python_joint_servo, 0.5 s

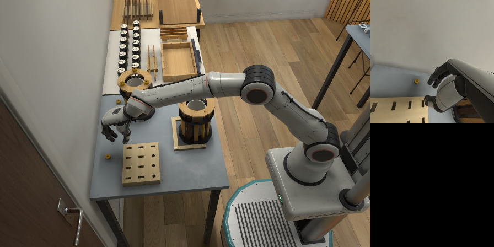R joints 17 43 73 -21 34 12, 816 -228 942, -1 2 -100, 88 -47 -2, 35, tips 22 39 176, 33 95 178, 9 95 177, -14 57 93, -30 56 84. Torso joints 528. Base. Camera 618 544 1950, -8 -63 -77, -99 12 0
arm.servo_j([0.292, 0.753, 1.269, -0.370, 0.589, 0.216])
arm.gripper.move(0.035)
arm.move_thumb(0.022, 0.039, 0.176)
arm.move_index(0.033, 0.095, 0.178)
arm.move_middle(0.009, 0.095, 0.177)
arm.move_ring(-0.014, 0.057, 0.093)
arm.move_little(-0.030, 0.056, 0.084)
torso.move(0.528)
base.move(0.000, 0.000, 0.000)

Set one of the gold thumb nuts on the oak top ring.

arm.servo_j([0.226, 1.023, 0.964, -0.551, 0.642, 0.430])
arm.gripper.move(0.038)
arm.move_thumb(0.022, 0.037, 0.177)
arm.move_index(0.033, 0.096, 0.179)
arm.move_middle(0.009, 0.097, 0.178)
arm.move_ring(-0.014, 0.057, 0.094)
arm.move_little(-0.030, 0.055, 0.084)
